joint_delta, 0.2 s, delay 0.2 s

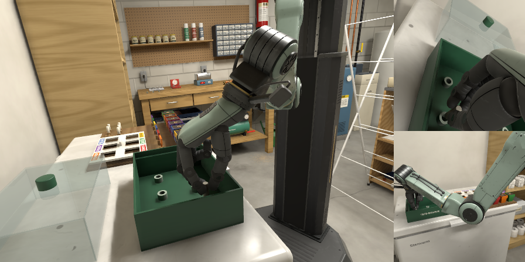R joints -22 23 94 -34 -98 56, 657 119 71, 0 0 -100, 71 -71 0, 2, tips 19 44 148, 31 65 150, 8 66 149, -14 50 72. Torso joints 678. Base. Camera 915 393 297, -63 -71 -30, -73 68 -8

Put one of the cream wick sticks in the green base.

R506487502511521512498t499503499i500499499m500498499r500500500 B500500500
